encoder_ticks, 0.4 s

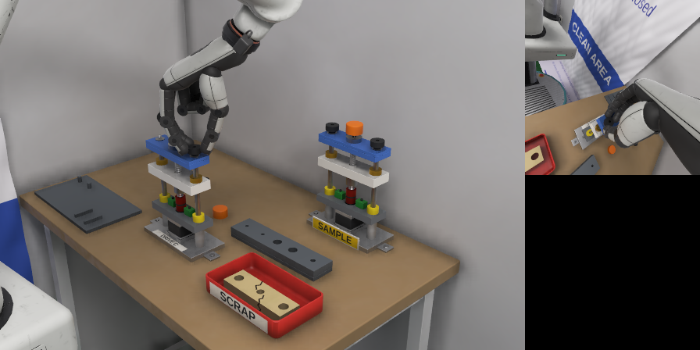R joints 7 24 92 -3 105 -165, 545 42 219, 0 0 -100, -45 89 0, 17, tips 21 48 176, 33 86 178, 9 86 177, -14 57 92, -30 56 83. Torso joints 531. Base. Camera -166 -754 651, 67 61 -42, 66 -75 -1
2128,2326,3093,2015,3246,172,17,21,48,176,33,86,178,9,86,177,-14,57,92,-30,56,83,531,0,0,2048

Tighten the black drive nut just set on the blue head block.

2169,2223,3237,2215,3010,462,0,23,65,171,32,76,175,8,78,174,-14,58,85,-29,57,78,531,0,0,2048
